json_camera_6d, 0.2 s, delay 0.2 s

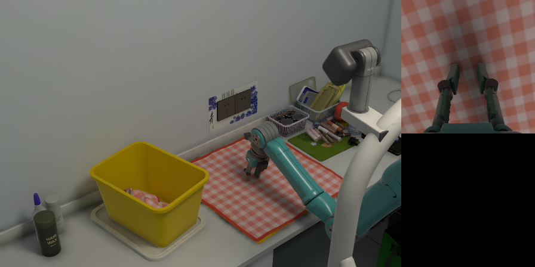R 188 152 2066, -11 64 76, 92 -23 33, 30. Camera 1260, -2 -85 -53
{"arm": {"position": [0.188, 0.152, 2.066], "rotation": [-0.386, -0.735, 0.558, 0.916, -0.230, 0.330], "gripper": 0.030}}

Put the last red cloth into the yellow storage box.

{"arm": {"position": [0.189, 0.161, 2.071], "rotation": [-0.385, -0.734, 0.559, 0.916, -0.229, 0.330], "gripper": 0.030}}
